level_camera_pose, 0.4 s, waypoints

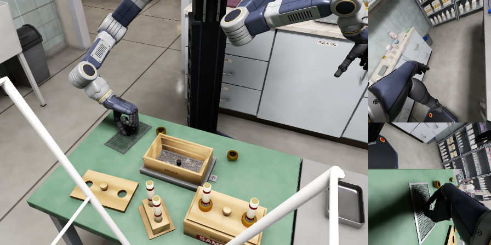R -188 664 703, 6 93 -37, 99 0 17, 3, tips 15 33 125, 16 58 126, 7 44 70, -10 40 61, -21 40 56. L 501 427 716, -2 100 -4, -94 -3 -34, 96, tips 15 12 123, 21 -106 124, 4 -106 125, -13 -107 122, -28 -104 102. Base. Camera 682, 0 66 75, 100 -1 0
R453666426506593463599500517003t500500500i500500500m500500500r500500500l500500500 L625607429498600496406497466096t500500500i500500500m500500500r500500500l500500500 B500500500

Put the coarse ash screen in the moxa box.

R453660425506593463599500515000t501506498i501495498m500500499r500502498l500501498
